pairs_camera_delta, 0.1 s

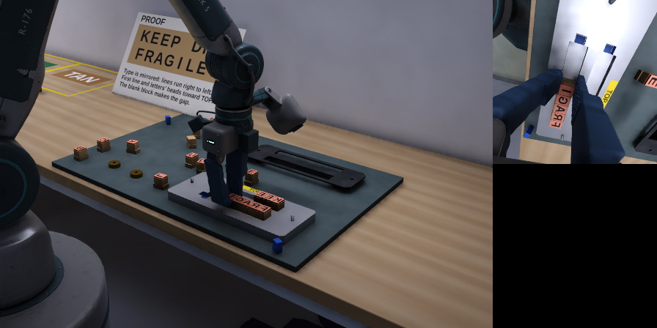R -26 58 1033, -2 91 41, 61 -31 73, 20. Base. Camera 523, 1 -91 -41

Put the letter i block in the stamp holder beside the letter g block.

position x=+0 y=+0 z=+0 grip=+15 | base forward=+0 left=+0 turn_left=+0.0
